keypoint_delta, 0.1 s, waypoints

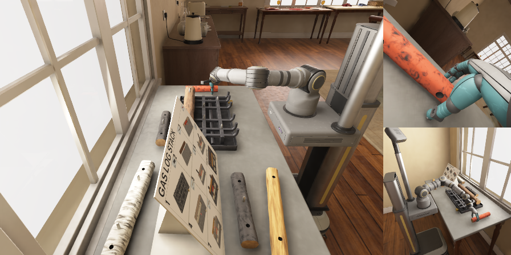R 122 570 1283, 0 96 29, 1 -29 96, 66, tips 12 -4 104, 18 75 105, 3 75 105. Base. Camera 1373, 0 56 83, 100 1 0

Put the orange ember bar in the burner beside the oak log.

R495499521499493444498525466t500494498i500500500m500500500 B500500500
